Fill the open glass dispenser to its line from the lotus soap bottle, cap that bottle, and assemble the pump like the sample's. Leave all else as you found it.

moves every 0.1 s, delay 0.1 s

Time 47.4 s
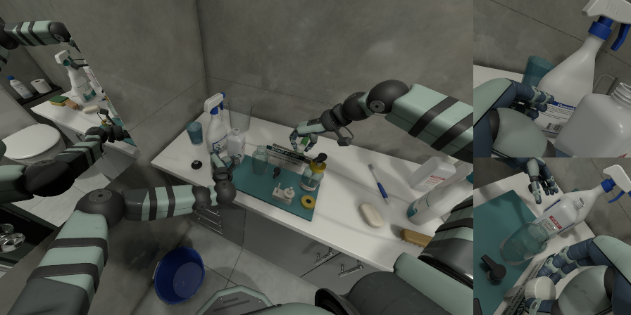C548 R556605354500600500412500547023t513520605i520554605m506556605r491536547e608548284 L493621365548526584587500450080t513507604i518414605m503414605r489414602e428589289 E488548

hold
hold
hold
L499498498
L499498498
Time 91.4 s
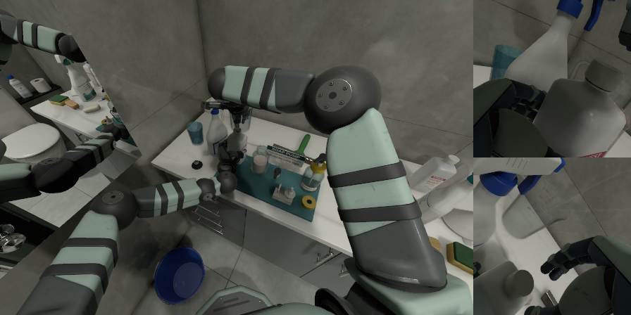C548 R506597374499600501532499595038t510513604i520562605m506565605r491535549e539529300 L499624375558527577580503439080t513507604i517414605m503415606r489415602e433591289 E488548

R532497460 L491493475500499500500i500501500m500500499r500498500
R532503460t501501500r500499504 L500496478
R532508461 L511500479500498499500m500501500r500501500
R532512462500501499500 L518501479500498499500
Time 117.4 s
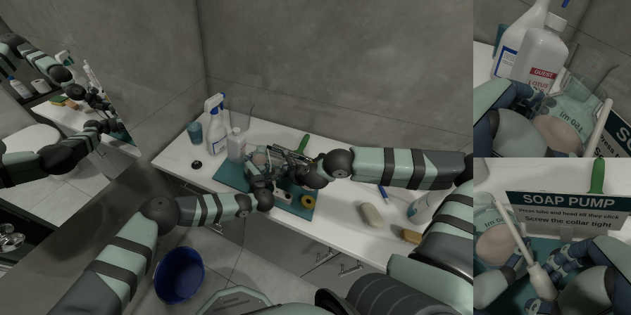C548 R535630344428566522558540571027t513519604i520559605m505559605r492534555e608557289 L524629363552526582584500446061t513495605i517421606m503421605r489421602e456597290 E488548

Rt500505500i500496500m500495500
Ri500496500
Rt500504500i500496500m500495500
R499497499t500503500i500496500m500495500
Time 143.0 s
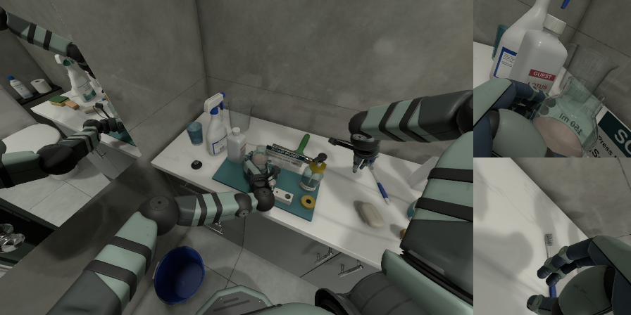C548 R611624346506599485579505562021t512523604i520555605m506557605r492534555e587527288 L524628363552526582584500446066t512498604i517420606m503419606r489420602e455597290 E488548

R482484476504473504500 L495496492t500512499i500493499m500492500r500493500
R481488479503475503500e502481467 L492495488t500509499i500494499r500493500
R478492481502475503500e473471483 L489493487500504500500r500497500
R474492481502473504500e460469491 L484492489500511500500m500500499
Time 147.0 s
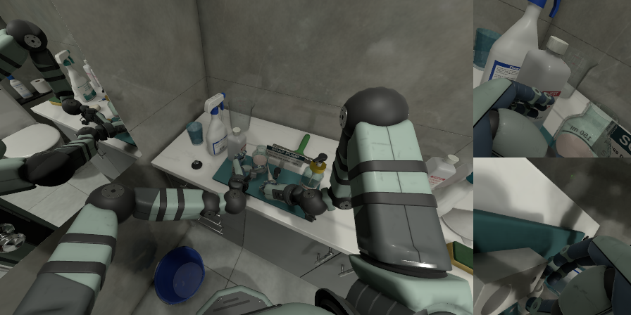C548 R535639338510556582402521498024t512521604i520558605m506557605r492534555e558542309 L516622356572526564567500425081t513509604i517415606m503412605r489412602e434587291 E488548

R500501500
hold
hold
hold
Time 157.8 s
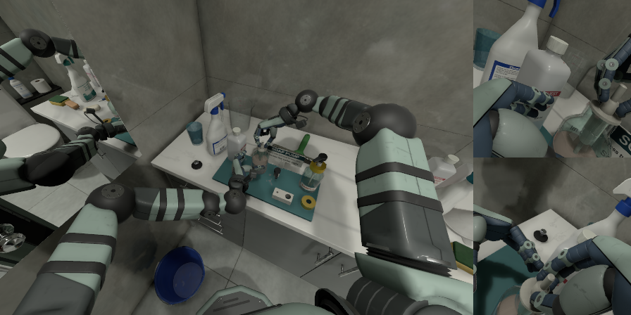C548 R526611363482593467406493532009t512528604i519549605m506549605r492536547e569550310 L516622356572526564567500425081t513509604i517414605m503412605r489412602e434586291 E488548

hold
Rt500499500i500501500m500501500
Rt500499500m500501500
Rt500497500i499503500m500504500
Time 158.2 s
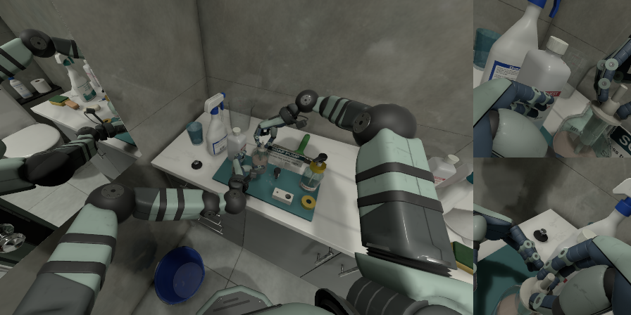C548 R526611363482593467406493532012t512526604i519551605m506551605r492536547e569550310 L515622356572526564567500425081t513509604i517414605m503412605r489412602e434586291 E488548

Rt500492500i500508500m500509500r500499503
Rt500490500i500512500m500513500r500499504
Rt501488500i501512500m500512500r500499504
Rt501491500i501509500m500509500r500499505
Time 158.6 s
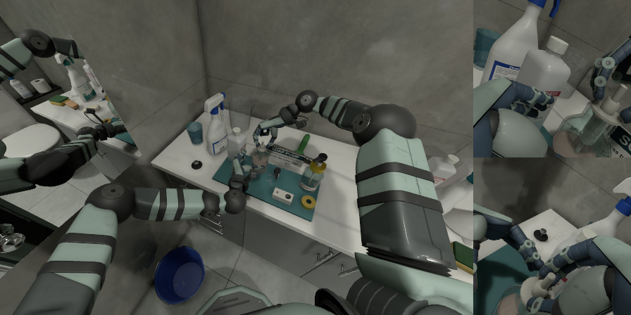C548 R526611363482593467406493532030t512518604i519560605m506561605r492535550e569550310 L515622356572526564567500425081t513509604i517414605m503412605r489412602e434586291 E488548

Rr500499504
Rr500499504
Rt500499500i500501500
hold
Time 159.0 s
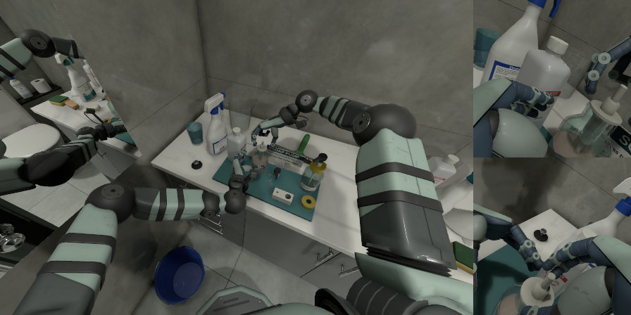C548 R526611363482593467406493532043t513512604i520567605m506567605r492534554e569550310 L515622356572526564567500425081t513509604i517414605m503412605r489412602e434586291 E488548

hold
hold
R499497497
R499495497
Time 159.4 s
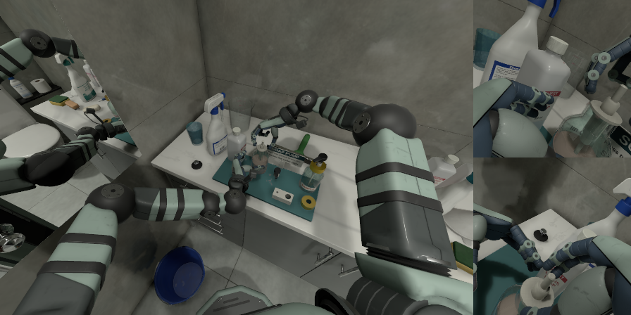C548 R526611363482593467406493532044t513511604i520567605m506567605r492534555e569550310 L515622356572526564567500425081t513509604i517414605m503412605r489412602e434586291 E488548

R499492498
R499488498
R499482498
R499479497
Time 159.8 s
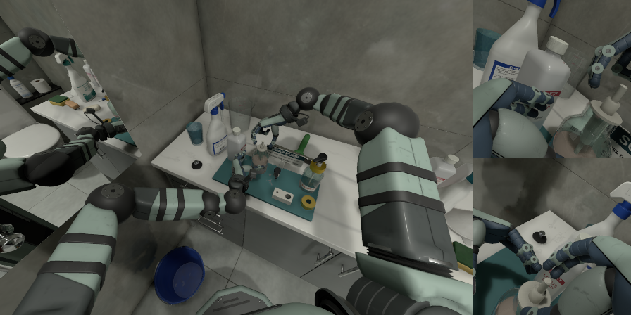C548 R526607363482593467406493532044t513511604i520567605m506567605r492534555e569548309 L515622356572526564567500425081t513509604i517414605m503412605r489412602e434586291 E488548

R499486497
hold
hold
hold
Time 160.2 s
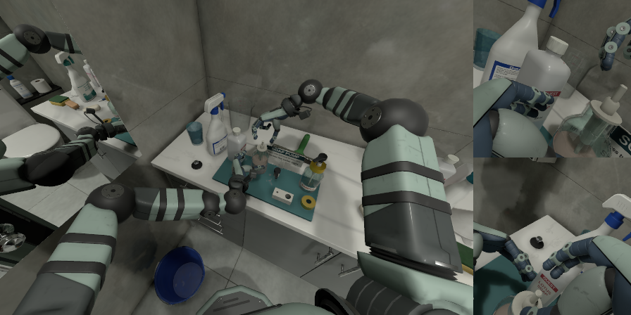C548 R526603363482593467406493532044t513511604i520567605m506567605r492534555e570547309 L515622356572526564567500425081t513509604i517414605m503412605r489412602e434586291 E488548

R499499498
R499497498t500498500i500502500m500502500
R499488498t500495500i500506500m500505500 Lt500502500i500496499m500498500r500498500
R500480494t500492500i500508500m500508500
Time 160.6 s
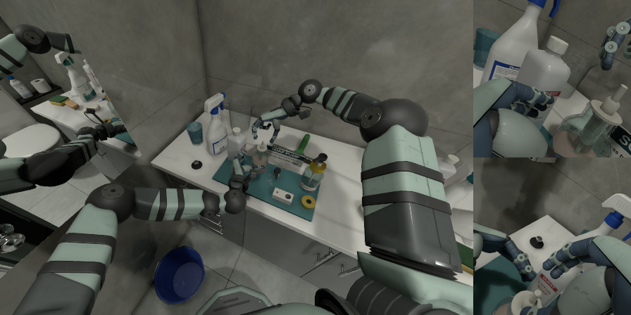C548 R526603363482593467406493532044t513511604i520567605m506568605r492534555e570547309 L515622356572526564567500425081t513509604i517414605m503412605r489412602e434586291 E488548

R507479483
R515484470 L500499498500499500500
R519494460 L501501496500495500500
R520503454501500499500 L503503495500492500500
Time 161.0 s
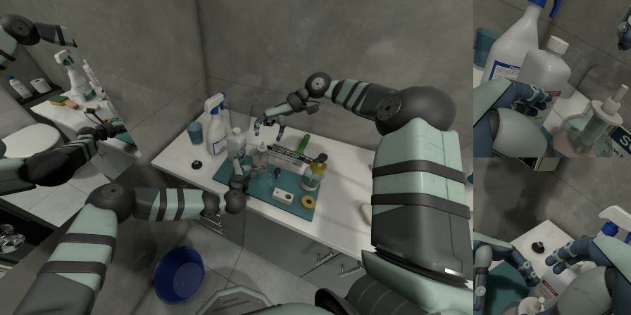C548 R529596357482593467406493532059t513504604i520575605m506575605r492534555e572537304 L516622356572526565567500426081t513511603i517411604m503411605r489410602e434586291 E488548

R521511454503500497500 L504505496500490500500
R522516456506502495500 L504505497500490500500
R522519458509504493500 L504504497500490500500
R524521461512505492500 L504504497500490500500
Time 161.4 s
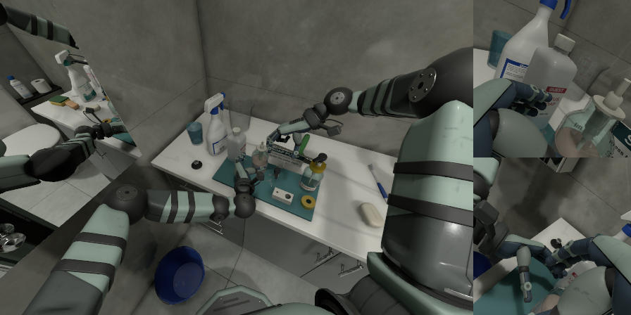C548 R538599340484595472406494533060t513503604i520575605m506576605r492534555e566521293 L517624355563526573576500435081t513511603i517411604m503411605r489410602e441589292 E488548

R525524464513505491500 L506505501501491500500
R527527468513505490500 L508505505500493500500
R528530473514505490500 L508505509500496500500
R529532479513504491500 L507504510
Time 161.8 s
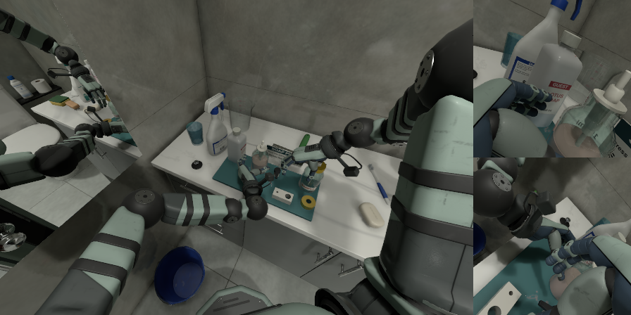C548 R549609326494599491409498541060t513503604i520575605m506576605r492534555e556514286 L519626356553525581584500445081t513511603i517411604m503411605r489410602e449593292 E488548

R529532485509503494500 L506503510
R528531491505502496500 L506502508
R524526496 L504502506
R517518499501500499500 L503501504
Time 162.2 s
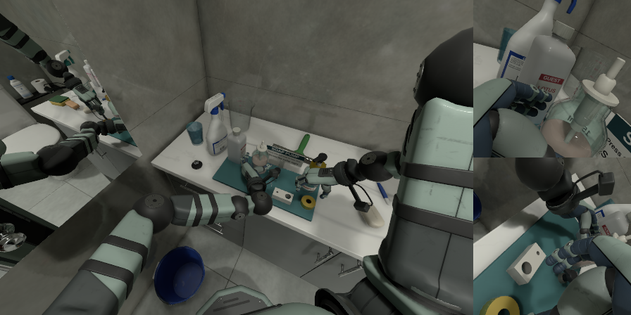C548 R563624320503600505411500546060t513503604i520575605m506576605r492534555e564519292 L523628361552526581584500446081t513511603i517411604m503411605r489410602e454596290 E488548

R508508500
R501502499
L498498499
hold
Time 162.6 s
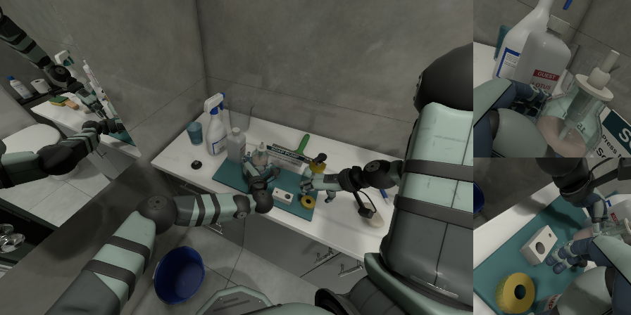C548 R566628320504600506411501546060t513503604i520575605m506576605r492534555e566521293 L523628362552526581584500446081t513511603i517411604m503411605r489410602e454596290 E488548

R500499499
hold
hold
hold
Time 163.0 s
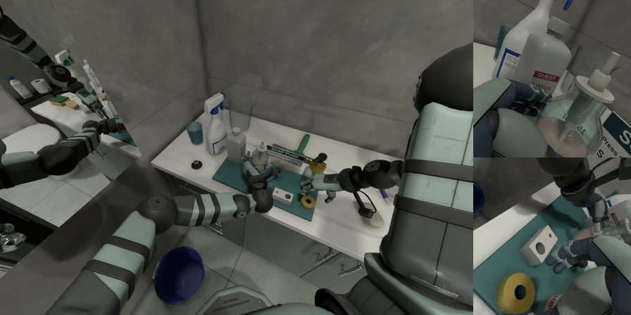C548 R566628320504600506411501546060t513503604i520575605m506576605r492534555e566521293 L523628362552526581584500446081t513511603i517411604m503411605r489410602e454596290 E488548

L499499498
hold
hold
hold
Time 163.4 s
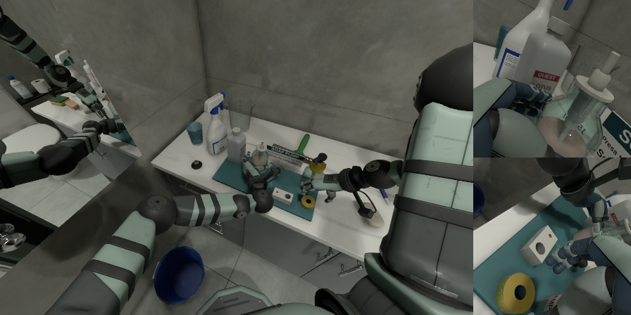C548 R566628320504600506411501546060t513503604i520575605m506576605r492534555e566521293 L523628362552526581584500446081t513511603i517411604m503411605r489410602e454596290 E488548

hold
hold
hold
hold
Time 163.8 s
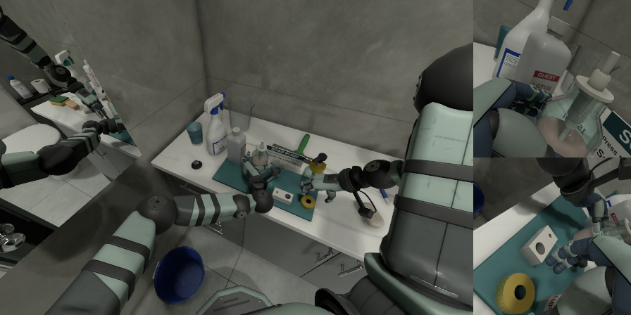C548 R566628320504600506411501546060t513503604i520575605m506576605r492534555e566521293 L523628362552525581584500446081t513511603i517411604m503411605r489410602e454596290 E488548

hold
hold
hold
hold
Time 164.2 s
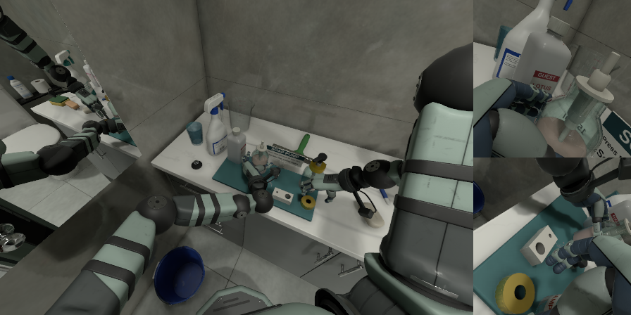C548 R566628320504600506411501546060t513503604i520575605m506576605r492534555e566521293 L523628362552525581584500446081t513511603i517411604m503411605r489410602e454596290 E488548

hold
hold
hold
hold
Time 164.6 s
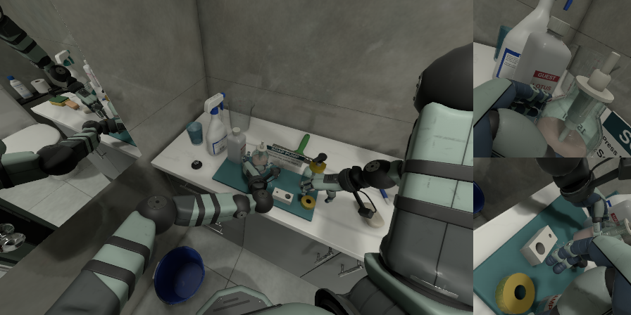C548 R566628320504600506411501546060t513503604i520575605m506576605r492534555e566521293 L523628362552525581584500446081t513511603i517411604m503411605r489410602e454596290 E488548

hold
hold
hold
hold
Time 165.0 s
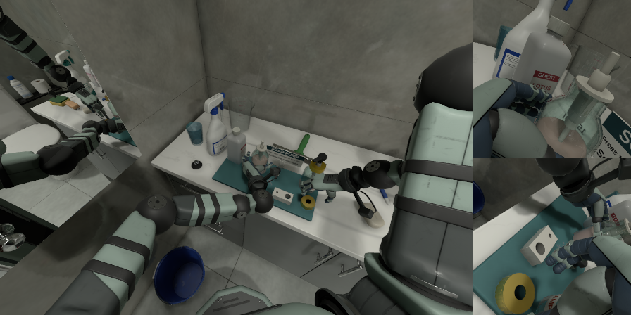C548 R566628320504600506411501546060t513503604i520575605m506576605r492534555e566521293 L523628362552525581584500446081t513511603i517411604m503411605r489410602e454596290 E488548

hold
hold
hold
hold
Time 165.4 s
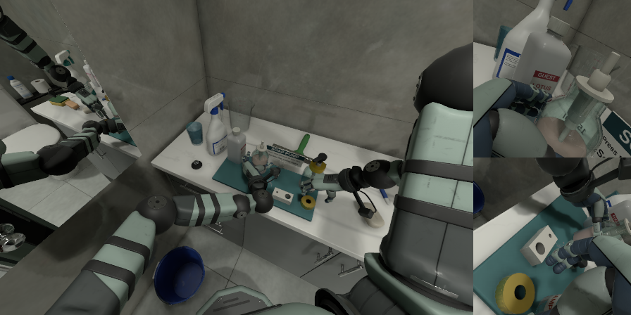C548 R566628320504600506411501546060t513503604i520575605m506576605r492534555e566521293 L523628362552525581584500446081t513511603i517411604m503411605r489410602e454596290 E488548

R498504498 Lt500493501i500505501m500502500r500502500
R497508498 L500499500t500490501i500508501m500505500r500505500
R497512499 Li500508501
R497513501 L500500500t499493500i500506500m500505500r500504500
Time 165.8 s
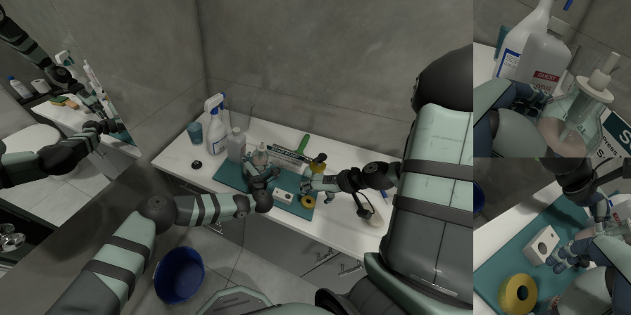C548 R566630320504600506411501546060t513503604i520575605m506576605r492534555e567524295 L523628362552525581584500446076t513503604i517417605m503414605r489413602e455596290 E488548

R498513502 L500500500t500494500i500505500m500505500r500504500
R498511502 Lt500493500i500505500m500505500r500504500
R499510502 L500499499t500493500i501500500m500505500r500504500
R499509502 L500500499t500498500m500505500r500504500
